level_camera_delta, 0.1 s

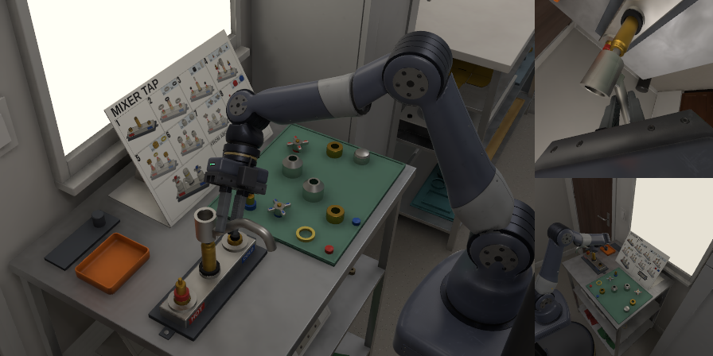R -66 875 872, -17 66 -73, 79 53 29, 17. Base. Camera 1917, 1 65 76, 100 -1 0

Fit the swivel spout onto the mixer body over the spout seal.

R501503501500500500483 B500500500
